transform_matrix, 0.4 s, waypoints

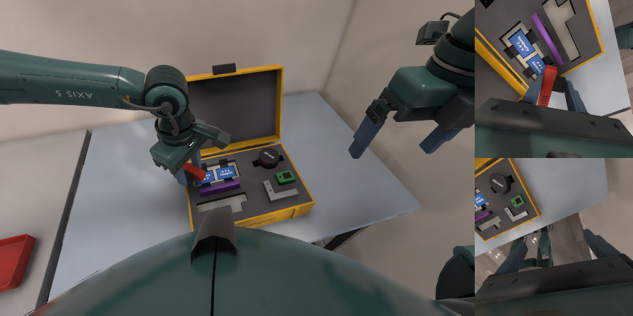R 301 -269 273, 0 -1 -100, 0 -100 1, 110. L 384 82 126, 1 2 -100, -83 56 0, 43. Base. Head -5 50. Camera 106 -6 506, 63 -5 -77, -8 -100 0
right matrix: 1.000 0.000 0.000 0.301 0.000 -1.000 -0.009 -0.269 0.000 0.009 -1.000 0.273; gripper: 0.110
left matrix: -0.556 -0.831 0.009 0.384 -0.831 0.556 0.018 0.082 -0.020 0.003 -1.000 0.126; gripper: 0.043
base: 0.000 0.000 0.000
head: -0.080 0.881

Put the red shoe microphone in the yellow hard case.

right matrix: 1.000 0.000 0.001 0.301 0.000 -1.000 -0.008 -0.269 0.001 0.008 -1.000 0.273
left matrix: -0.133 -0.991 0.002 0.351 -0.991 0.133 0.011 0.024 -0.011 -0.001 -1.000 0.130; gripper: 0.032
